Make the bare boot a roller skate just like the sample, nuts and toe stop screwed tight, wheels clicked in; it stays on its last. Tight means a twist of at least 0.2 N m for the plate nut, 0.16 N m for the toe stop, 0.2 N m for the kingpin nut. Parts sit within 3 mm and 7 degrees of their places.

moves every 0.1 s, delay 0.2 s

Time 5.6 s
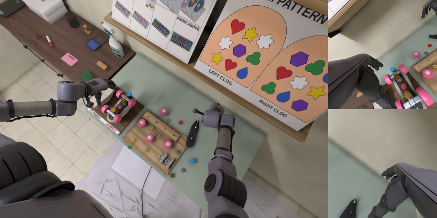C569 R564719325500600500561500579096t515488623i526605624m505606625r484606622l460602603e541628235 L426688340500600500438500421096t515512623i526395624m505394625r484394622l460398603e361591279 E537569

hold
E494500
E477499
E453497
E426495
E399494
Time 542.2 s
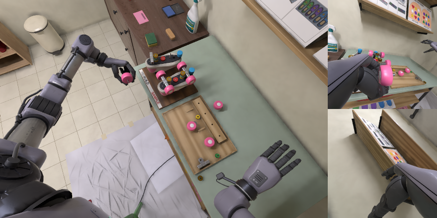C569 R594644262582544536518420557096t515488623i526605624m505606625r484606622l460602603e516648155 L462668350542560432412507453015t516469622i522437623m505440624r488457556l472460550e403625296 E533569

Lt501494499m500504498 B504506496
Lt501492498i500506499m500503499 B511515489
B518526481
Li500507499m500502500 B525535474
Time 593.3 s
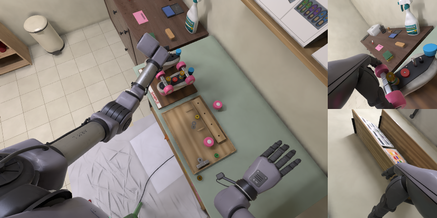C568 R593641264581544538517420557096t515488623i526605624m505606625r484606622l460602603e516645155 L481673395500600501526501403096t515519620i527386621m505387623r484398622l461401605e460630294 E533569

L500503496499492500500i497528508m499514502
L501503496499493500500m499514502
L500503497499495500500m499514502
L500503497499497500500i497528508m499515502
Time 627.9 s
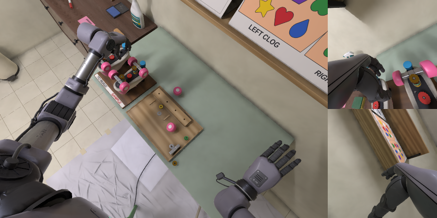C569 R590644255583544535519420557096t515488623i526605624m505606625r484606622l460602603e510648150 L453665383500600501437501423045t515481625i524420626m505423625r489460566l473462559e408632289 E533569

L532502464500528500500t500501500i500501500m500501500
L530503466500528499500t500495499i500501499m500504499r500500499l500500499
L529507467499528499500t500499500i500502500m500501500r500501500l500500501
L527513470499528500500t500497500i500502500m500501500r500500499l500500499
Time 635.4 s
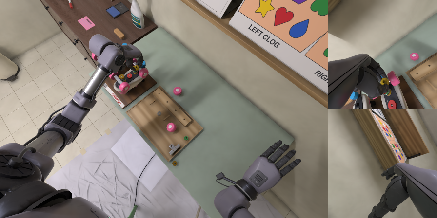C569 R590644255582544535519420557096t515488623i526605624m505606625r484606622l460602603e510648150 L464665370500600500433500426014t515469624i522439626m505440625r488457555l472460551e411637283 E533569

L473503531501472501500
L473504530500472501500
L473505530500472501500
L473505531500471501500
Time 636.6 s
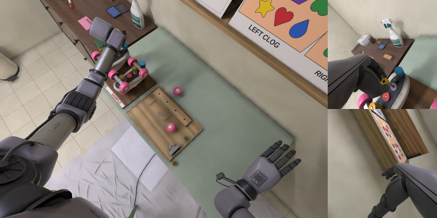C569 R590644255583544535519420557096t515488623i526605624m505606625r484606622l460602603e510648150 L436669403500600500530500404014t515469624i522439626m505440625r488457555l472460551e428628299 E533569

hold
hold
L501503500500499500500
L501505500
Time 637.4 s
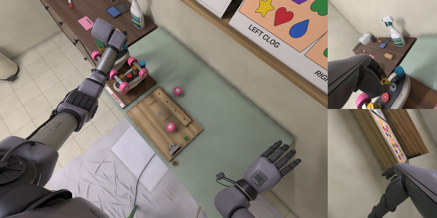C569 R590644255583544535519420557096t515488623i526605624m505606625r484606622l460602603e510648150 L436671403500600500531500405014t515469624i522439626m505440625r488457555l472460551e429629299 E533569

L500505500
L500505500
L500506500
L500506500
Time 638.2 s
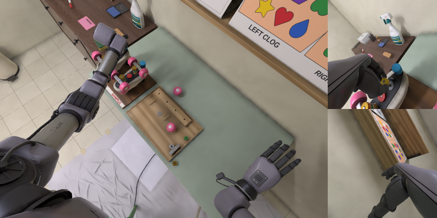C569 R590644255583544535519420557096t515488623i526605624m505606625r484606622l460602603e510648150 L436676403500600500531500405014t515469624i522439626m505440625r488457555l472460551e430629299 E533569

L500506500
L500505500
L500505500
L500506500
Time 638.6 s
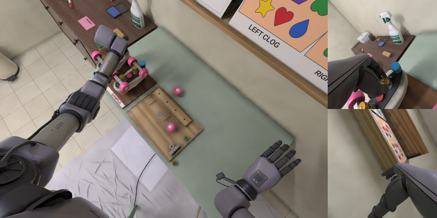C569 R590644255583544535519420557096t515488623i526605624m505606625r484606622l460602603e510648150 L436679403500600500531500405014t515469624i522439626m505440625r488457555l472460551e430629299 E533569

L500506500
L500505500
L500505500
L500506500
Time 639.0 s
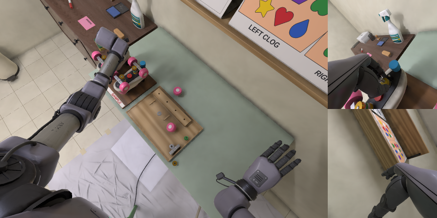C569 R590644255583544535519420557096t515488623i526605624m505606625r484606622l460602603e510648150 L436681403500600500531500405014t515469624i522439626m505440625r488457555l472460551e431629299 E533569

L501505500
L501503500
Lt503491497i499508497
hold
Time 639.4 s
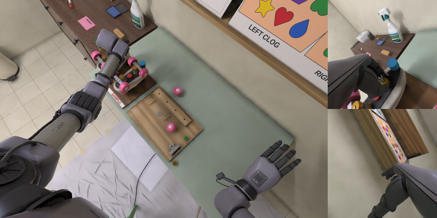C569 R590644255583544535519420557096t515488623i526605624m505606625r484606622l460602603e510648150 L436683403500600500531500405014t515469624i522439626m505440625r488457555l472460551e431629299 E533569

hold
hold
hold
Lt501494499i500504499m500501500
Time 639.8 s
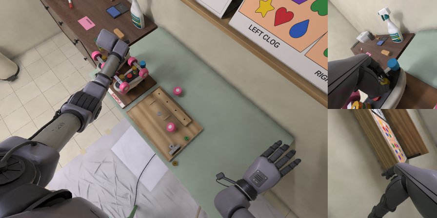C569 R590644255583544535519420557096t515488623i526605624m505606625r484606622l460602603e510648150 L436683403500600500531500405014t516469624i522439625m505441625r488457555l472460551e432629299 E533569

Lt500499500i500501500
Lt500501500i500499500m500499500
hold
Lt500501500i500499500m500498500
Li500499500
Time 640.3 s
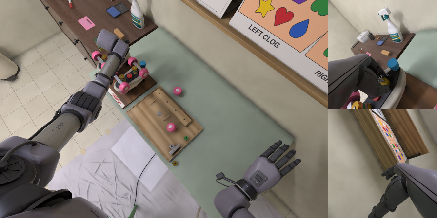C569 R590644255583544535519420557096t515488623i526605624m505606625r484606622l460602603e510648150 L436683403500600500531500405017t515471624i522438625m505440625r488457555l472460551e432629299 E533569

Lt501504500i500496500m500495500
Lt500506500i501492500m500490500r500502504l500501503
Li501493500r500503506l500501504
Lm500495500r500503507l500501504
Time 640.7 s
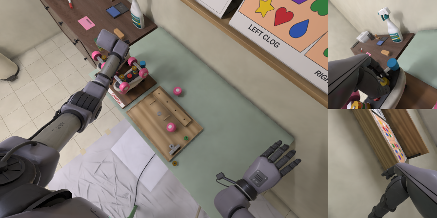C569 R590644255583544535519420557096t515488623i526605624m505606625r484606622l460602603e510648150 L437683403500600500531500405025t516474624i522434625m505434625r488458556l472460551e432629299 E533569

Lt500501500i500499500r500501506l500501505
Lr500500504l500501504
Lr500499503l500501503
Ll500500502
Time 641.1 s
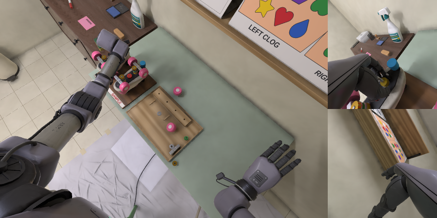C569 R590644255583544535519420557096t515488623i526605624m505606625r484606622l460602603e510648150 L436683403500600500531500405033t515477624i523429625m505429625r489460564l473462558e432629299 E533569

L499497500r500500501l500500501
L500492500
L500486500
L500480500
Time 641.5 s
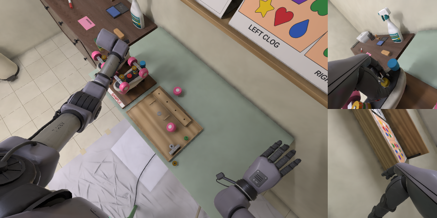C569 R590644255583544535519420557096t515488623i526605624m505606625r484606622l460602603e510648150 L436682403500600500531500405033t515477624i523430625m505429625r489460566l473462559e431629299 E533569

L500479500
L500482500
L500488500
hold
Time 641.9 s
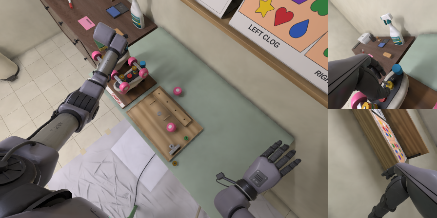C569 R590644255583544535519420557096t515488623i526605624m505606625r484606622l460602603e510648150 L436673403500600500531500405033t515477624i523430625m505429625r489460566l473462559e429629299 E533569

L500499500
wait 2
Li500499500
Lt500506502i501492502m500507496
Lt500518502i502480502m500518483
Lt500528500i503472500m500526464
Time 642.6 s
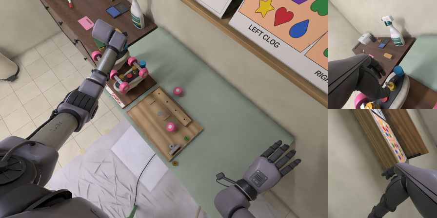C569 R590644255583544535519420557096t515488623i526605624m505606625r484606622l460602603e510648150 L436672403500600500531500405033t515477624i523429626m505430625r489460566l473462559e429629299 E533569

Lt500528497i503475497m500519457
Lm500508469
Lm500502488
Lm500500495
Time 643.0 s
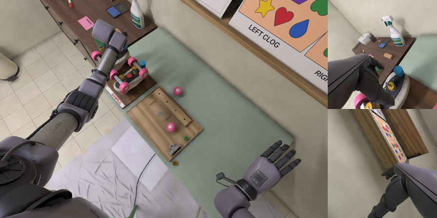C569 R590644255583544535519420557096t515488623i526605624m505606625r484606622l460602603e510648150 L436672403500600500531500405064t515507624i525399626m505457583r489460566l473462559e429629299 E533569

hold
Lm500499498
L500498500t500491502i500501500
L500493500i500503500
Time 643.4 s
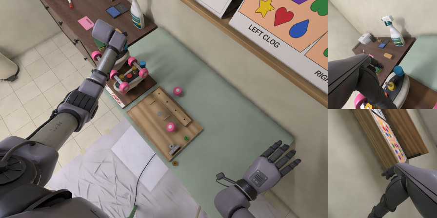C569 R590644255583544535519420557096t515488623i526605624m505606625r484606622l460602603e510648150 L436672403500600500531500405069t515512623i525399626m505457574r489460566l473462559e429629299 E533569

L500490500t500492501i500502499
L500489500t500497500i500498499
L500492500
Li500500499
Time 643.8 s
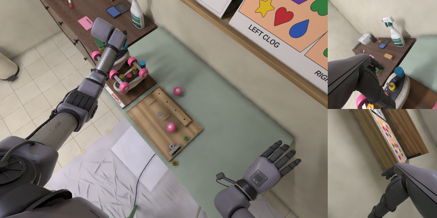C569 R590644255583544535519420557096t515488623i526605624m505606625r484606622l460602603e510648150 L436669403500600500531500405058t515503625i525404627m505456574r489460566l473462559e428628299 E533569

Lt500495501i500504501m500500499r500500499
Lt500501500i500499500m500500499r500500501
Lt500501500i500499500m500501500r500500501
Lt500497500i500504500m500501500r500500499 B499500498
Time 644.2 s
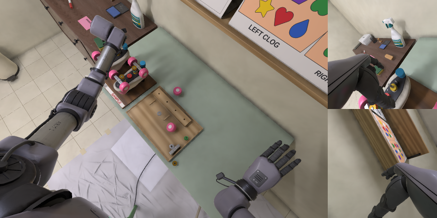C569 R590644255583544535519420557096t515488623i526605624m505606625r484606622l460602603e510648150 L436667403500600500531500405056t515501625i525404626m505456574r489460566l473462559e428628300 E533569

Lt500491501i499509501m500500497r500500497l500500498 B495502492
Lt500488501i499511501m500500497 B489504482
Lt500505499i500497499m500499501r500500501l500500501 B483506472
Lm500500503 B478508463
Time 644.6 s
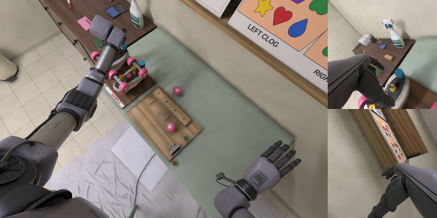C569 R590643254583544534520420556096t515488623i526605624m505606625r484606622l460602603e508648148 L438667403501600500530500405048t515496625i524409627m505457572r489460564l473462558e428628299 E533569

B473510456
B469512448
Lt500501500 B464514440
B462515436
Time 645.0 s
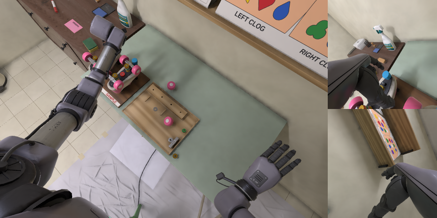C569 R593643254583544534520420556096t515488623i526605624m505606625r484606622l460602603e508647147 L441667403500600500529500404057t515502624i525405626m505457574r489460566l473462560e432627300 E533569

B458517430
B456518425
B455519423
B453520420
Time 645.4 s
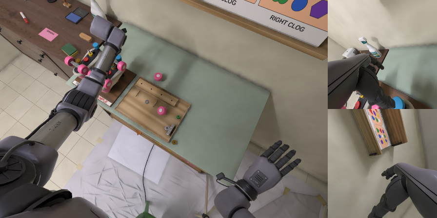C569 R588643251584544532521420556096t515488623i526605624m505606625r484606622l460602603e500648145 L439667404500600500527500404057t515503624i525405626m505457574r489460566l473462560e428628301 E533569

B452520419
B453519420
B455519423
B455519424
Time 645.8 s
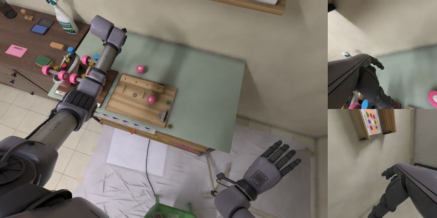C569 R593645250584545532521420556096t515488623i526605624m505606625r484606622l460602603e505649145 L445669404500600500527500404057t515503624i525405626m505457574r489460566l473462560e433629301 E533569

B457517428
B461516433
B464515438
L499499501 B467513446
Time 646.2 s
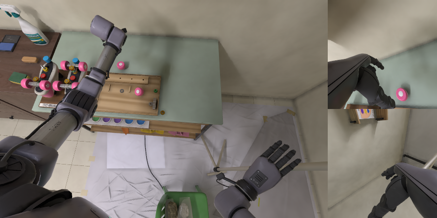C569 R593642255583544533521420556096t515488623i526605624m505606625r484606622l460602603e507646150 L444665407500600500528500404057t515503624i525405626m505457574r489460566l473462560e433626305 E533569

B472510453
B477508461
B481507468
B486505477
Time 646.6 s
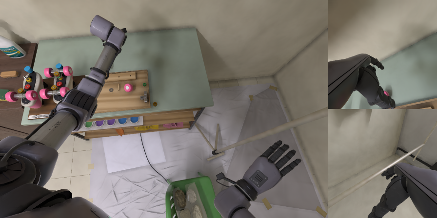C568 R590641260583544535519420557096t515488623i526605624m505606625r484606622l460602603e508645154 L437665408500600500530500405057t515503624i525405626m505457574r489460566l473462560e429625305 E533569

B492503487
hold
hold
hold
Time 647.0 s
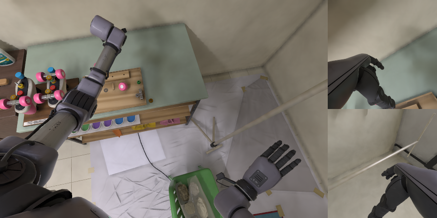C568 R591640261582544536518420557096t515488623i526605624m505606625r484606622l460602603e513644154 L435663406500600500532500405057t515503624i525405626m505457574r489460566l473462560e428624303 E533569

hold
L503504495
L506507489
L511513481500501500500
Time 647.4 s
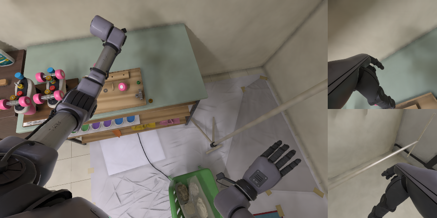C568 R591640262582544537518420557096t515488623i526605624m505606625r484606622l460602603e513644155 L434663406500600500533500406057t515503624i525405626m505457574r489460566l473462560e428625302 E533569

L515517476
L519522469500501500500
L521525464
L524528459499501500500
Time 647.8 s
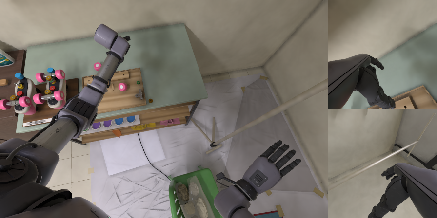C568 R591640262582544537518420557096t515488623i526605624m505606625r484606622l460602603e513644155 L440669397500600501532500405057t515503624i525405626m505457574r489460566l473462560e427632293 E533569

L525529459499502500500
L524529459
L524528459500501500500
L524527461500501500500
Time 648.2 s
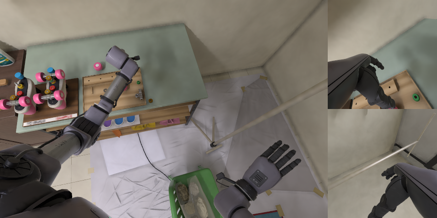C568 R591640262582544537518420557096t515488623i526605624m505606625r484606622l460602603e513644155 L450681379500600500530500405057t515503624i525405626m505457574r489460566l473462560e430642277 E533569

L523526463
L518522469499501500500
L515518475
L511512482500501499500
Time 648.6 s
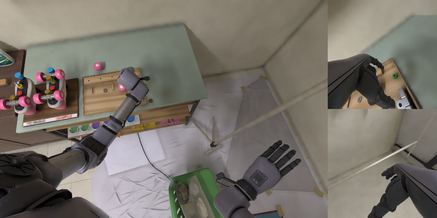C568 R591640262582544537518420557096t515488623i526605624m505606625r484606622l460602603e513644155 L460693362500600500529500404057t515503624i525405626m505457574r489460566l473462560e436647262 E533569

L507509487
hold
L501501499
L500500500
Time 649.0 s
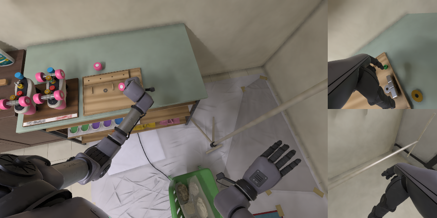C568 R591640262582544537518420557096t515488623i526605624m505606625r484606622l460602603e513644155 L464698355500600500528500404057t515503624i525405626m505457574r489460566l473462560e438648256 E533569

hold
L500501500
L499506500
L499511500500501500500
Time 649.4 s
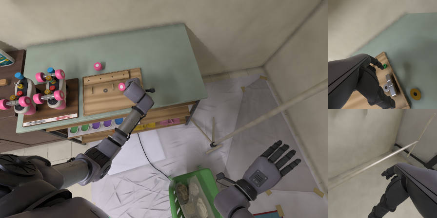C568 R591640262582544537518420557096t515488623i526605624m505606625r484606622l460602603e513644155 L464698355500600500528500404057t515503624i525405626m505457574r489460566l473462560e438648256 E533569

L498516500500501501500
L498518500
L500515500
L500512500
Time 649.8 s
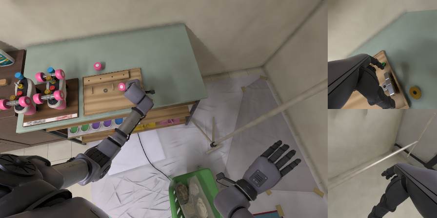C568 R591640262582544537518420557096t515488623i526605624m505606625r484606622l460602603e513644155 L464704355500600500527500404057t515503624i525405626m505457574r489460566l473462560e438648257 E533569

hold
L500501500
hold
hold
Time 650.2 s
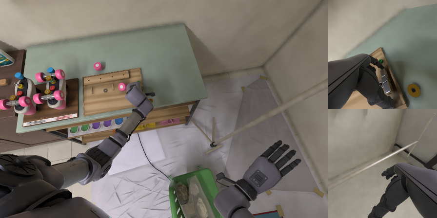C568 R591640262582544537518420557096t515488623i526605624m505606625r484606622l460602603e513644155 L464708355500600500527500404057t515503624i525405626m505457574r489460566l473462560e438648257 E533569

hold
L501500501500500499500
hold
L500500501
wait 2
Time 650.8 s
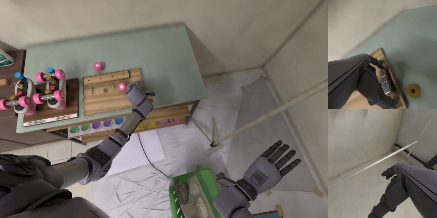C568 R591640262582544537518420557096t515488623i526605624m505606625r484606622l460602603e513644155 L464708355500600500527500404057t515503624i525405626m505457574r489460566l473462560e438648257 E533569

Lt500496500i500504500
Lt500494500i500505500
Li500505500
Lt500495500i500505500
Lt500495500i500505500
Lt500495500i500505500
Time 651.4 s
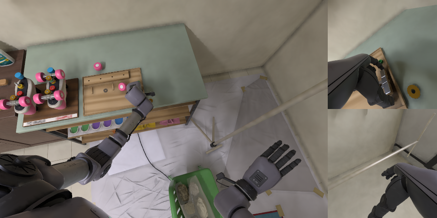C568 R591640262582544537518420557096t515488623i526605624m505606625r484606622l460602603e513644155 L464708355500600500527500404049t515497624i524410626m505457574r489460566l473462560e438648257 E533569

Lt500495500i500505500
Lt499500500i500505500
Lt500495500i500505500m500500499l500500499
Lt501485499i499514499m500500497r500500498l500500497
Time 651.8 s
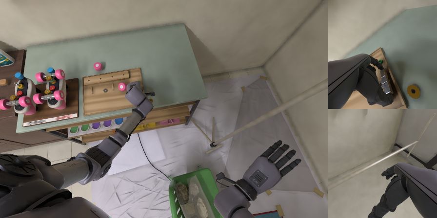C568 R591640262582544537518420557096t515488623i526605624m505606625r484606622l460602603e513644155 L464708355500600500527500404043t515493624i524414626m505457574r489460566l473462560e438648257 E533569

Lt502475498i498522497r500500497
Lt502475497i498524496m500500497
Lt503474497i498525496m500500497r500500497l500500498
L499496500m500500497r500500497l500500498
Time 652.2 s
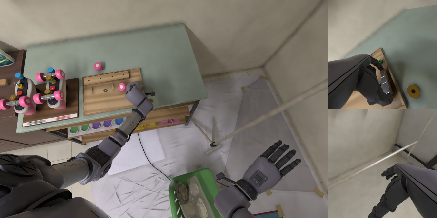C568 R591640262582544537518420557096t515488623i526605624m505606625r484606622l460602603e513644155 L464708355500600500527500404039t514491624i524417625m505457572r489460564l473462557e438648257 E533569

L498489500500499500500m500500497l500500498
L490481503500496500500m500500497r500500497l500500498
L478475506500491500500
L465471508500487500500m500500497r500499497l500499498
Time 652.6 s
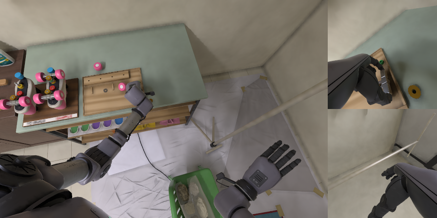C568 R591640262582544537518420557096t515488623i526605624m505606625r484606622l460602603e513644155 L463704355501600500529500404039t513491624i524417625m505457568r489460560l473462555e437648257 E533569

L455468511500484500500
L449469513500482500500
L445473513500481500500t505474497m500499498r500499499l500499498
L442476513500480500500
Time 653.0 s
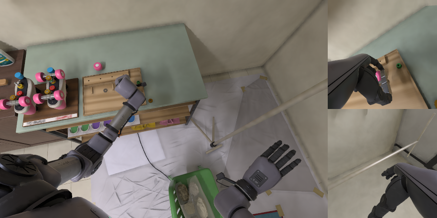C568 R591640262582544537518420557096t515488623i526605624m505606625r484606622l460602603e513644155 L447692359501600501548500412039t513491624i524417625m505457565r488459557l473461553e424646263 E533569

L443477513499481500500
L443475514500481500500m500499499r500499499l500499499
L443476514500481500500
L443477513500481500500
